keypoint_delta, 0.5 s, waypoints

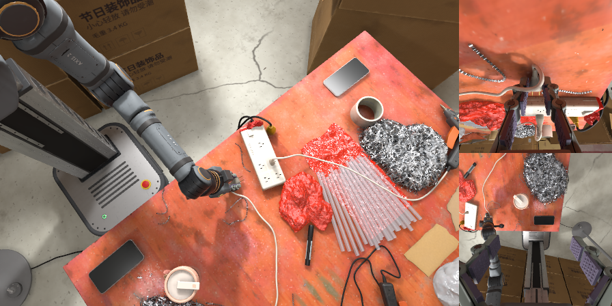R -184 444 -153, 0 100 0, -77 0 -63, 106. L 1 985 183, 42 89 17, -39 1 92, 22. Camera 1012, -1 96 27, 100 1 0

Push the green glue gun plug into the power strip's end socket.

R500500500 L456536497585438508573438513
